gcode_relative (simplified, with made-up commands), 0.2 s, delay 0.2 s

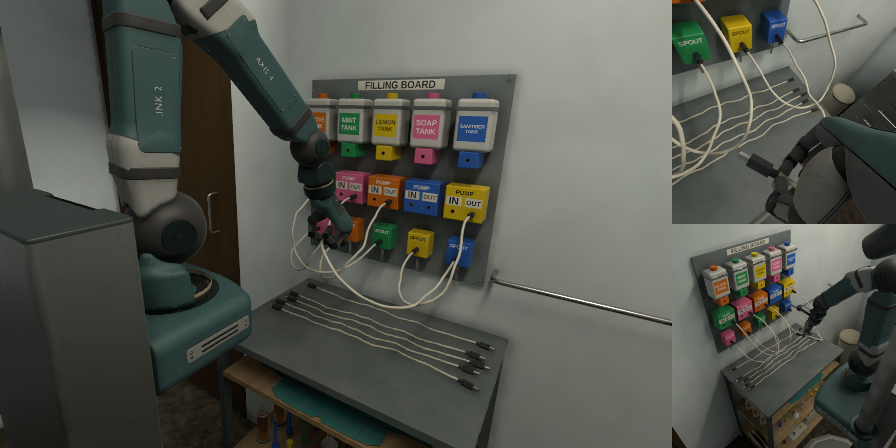R 399 -51 310, 6 50 -86, 41 -80 -44, 0, tips 18 35 106, 19 51 108, 7 45 63. Base. Camera -251 -489 591, 82 50 -28, 53 -85 3

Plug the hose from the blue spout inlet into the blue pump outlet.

G91 G1 X7.0 Y-25.4 Z30.9 A0.2 B-4.2 C-6.7 S0.0
